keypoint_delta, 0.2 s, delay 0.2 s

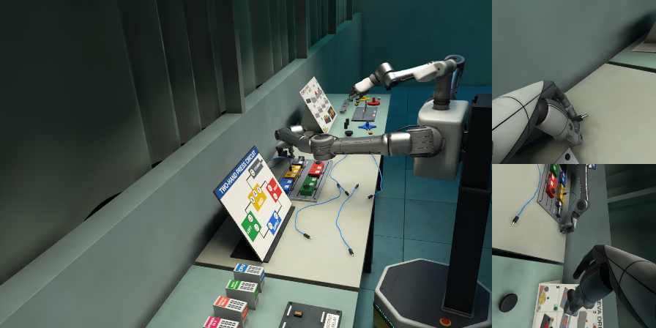R 565 654 2319, -32 74 59, -88 -1 -47, 12, tips 16 31 122, 18 71 123, 7 47 80, -11 44 71. L 160 896 2130, 19 95 24, 75 2 -67, 0, tips 18 -38 122, 19 -61 123, 7 -47 79, -11 -44 70. Base. Camera 899, -3 40 92, 100 8 0

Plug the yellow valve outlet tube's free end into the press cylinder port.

R500500500t500500500i500500500m500500500r500500499 L500499500500499499500499499t500494499i501505499m500500497r500500499 B500500500
